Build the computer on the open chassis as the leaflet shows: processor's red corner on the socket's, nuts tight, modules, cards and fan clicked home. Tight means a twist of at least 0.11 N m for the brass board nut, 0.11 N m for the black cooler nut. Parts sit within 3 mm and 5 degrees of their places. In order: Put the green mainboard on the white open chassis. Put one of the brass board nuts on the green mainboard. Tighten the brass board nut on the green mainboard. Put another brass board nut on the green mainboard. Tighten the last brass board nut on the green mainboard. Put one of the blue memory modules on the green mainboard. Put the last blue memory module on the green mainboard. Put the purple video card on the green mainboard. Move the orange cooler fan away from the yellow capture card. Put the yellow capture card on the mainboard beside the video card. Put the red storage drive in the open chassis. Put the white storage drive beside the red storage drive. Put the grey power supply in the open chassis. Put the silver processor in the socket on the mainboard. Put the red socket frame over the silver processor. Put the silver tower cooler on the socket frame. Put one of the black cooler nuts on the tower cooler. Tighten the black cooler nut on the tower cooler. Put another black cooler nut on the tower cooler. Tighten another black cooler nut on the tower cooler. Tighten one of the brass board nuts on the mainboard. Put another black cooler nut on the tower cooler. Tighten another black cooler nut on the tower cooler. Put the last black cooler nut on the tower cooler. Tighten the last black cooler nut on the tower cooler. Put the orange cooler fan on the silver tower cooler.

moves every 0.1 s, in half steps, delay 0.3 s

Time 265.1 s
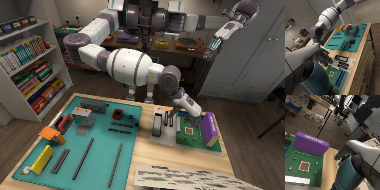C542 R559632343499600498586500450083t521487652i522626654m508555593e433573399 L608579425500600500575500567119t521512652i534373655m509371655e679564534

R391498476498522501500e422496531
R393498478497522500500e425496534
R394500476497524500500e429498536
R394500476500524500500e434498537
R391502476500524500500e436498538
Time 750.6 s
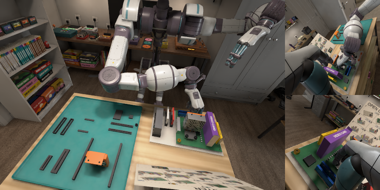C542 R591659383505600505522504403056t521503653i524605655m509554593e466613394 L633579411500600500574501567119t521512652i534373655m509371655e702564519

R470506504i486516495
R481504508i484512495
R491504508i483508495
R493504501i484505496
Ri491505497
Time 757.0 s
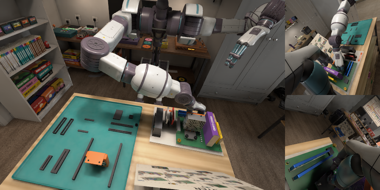C542 R590661369509597478595498530002t521545654i523582655m509554593e454572384 L632579411500600500574500567119t521512652i534373655m509371655e702564519

Rt502517493i502484495
R500502500t502518493i502484495m500500496
R501504502500502500500m500500496
R501504502500508500500t503517494m500500496e504488499
R501504502500514500500m500500496e504484499
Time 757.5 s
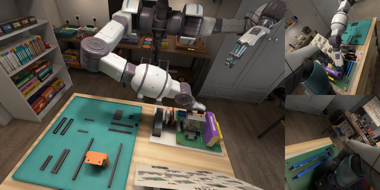C542 R590661369509597478595498530000t521547652i523578654m509554589e454572384 L632579410500600500574500567119t521512652i534373655m509371655e702564519

R501504502500516500500
R501502502500518500500m500500496
R501502502500518500500
R501502502500518500500t505517494m500500497e500508500
R501502502500518500500
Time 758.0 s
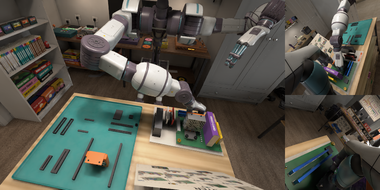C542 R590661370507597477598498520000t519548652i524578654m509554583e455570384 L632579411500600500574500567119t521512652i534373655m509371655e702563519

R501502502500516500500t506517494m500501498
R500502500499510498500
hold
hold
hold
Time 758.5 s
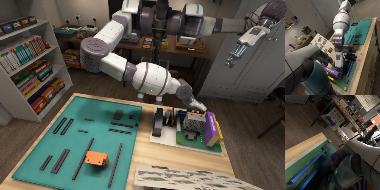C542 R590661370503597477600498505000t519548652i524578654m509555579e454573384 L632579411500600500574500567119t521512652i534373655m509371655e702564519

R501504502501508502500
R501502502501516502500
R501502502500518500500
R501502502498518501500e500524503
R501504502498518501500
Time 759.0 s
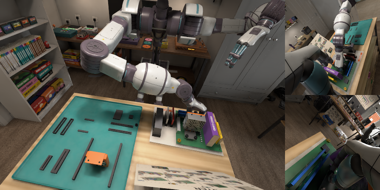C542 R590661370502597476600498500000t519548652i524578654m509555579e453575385 L632579411500600500574500567119t521512652i534373655m509371655e702564519

R503502500500518500500
R501502502500518500500t507517495m500501500
R501502502500516500500
R503502500499510498500
hold
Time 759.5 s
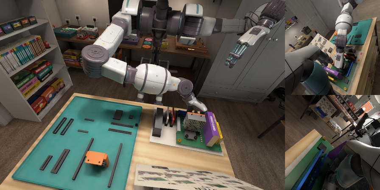C542 R590661370498597476599498483000t519548652i524578654m509555579e453581386 L632579411500600500574500567119t521512652i534373655m509371655e702564519

R500504500
hold
R500504500501502502500
R500504500501508502500
R501504502500514500500
R501504502499516498500e507516502
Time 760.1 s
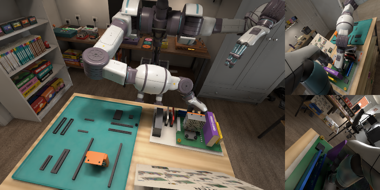C542 R590661370497597476597497477000t520547653i524577654m509556579e453585386 L632579411500600500574500567119t521512652i534373655m509371655e702564519

R501504502499516498500
R503504500500516500500t508517494i502486496
R503504500500514500500
R501504502500510500500
hold
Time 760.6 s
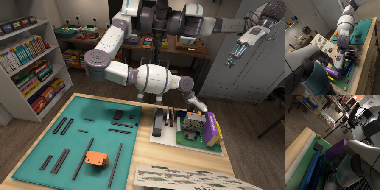C542 R590661370494597476594497467000t519548653i524577654m509556579e455587386 L632579411500600500574500567119t521512652i534373655m509371655e702564519

hold
R500500500
hold
hold
hold
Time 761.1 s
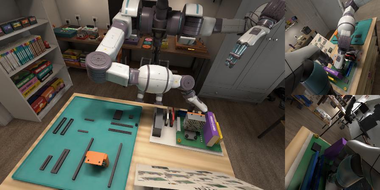C542 R590661370493597477591497460000t520548653i523578654m509556579e456589387 L632579411500600500574500567119t521512652i534373655m509371655e702564519

R500500500
hold
hold
hold
Rt504516494
